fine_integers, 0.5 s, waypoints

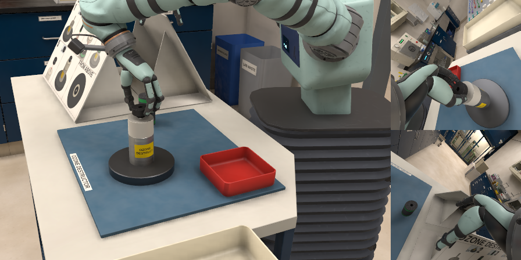R 469 31 1113, 0 0 -100, 100 0 0, 81, tips 13 -10 103, 18 89 104, 3 90 105. L 507 361 1009, 0 0 -100, 84 -55 0, 26, tips 13 -20 104, 19 -59 105, 3 -58 105. Base. Camera 456 1151 1341, -7 -90 -43, -100 6 3
46906,3095,111330,-22214,-22208,43,8060,1258,-1034,10330,1784,8897,10428,338,8962,10529,50719,36088,100863,-27622,-14917,45,2626,1256,-1981,10433,1857,-5900,10504,314,-5835,10493,0,0,0

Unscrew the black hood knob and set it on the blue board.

46867,3101,111343,-22220,-22216,26,8060,1258,-1031,10331,1784,8896,10429,338,8961,10529,50662,36048,100895,-16225,-26954,14,1140,1454,-3953,9841,1740,-4621,10135,359,-5433,10352,16,-2,-2
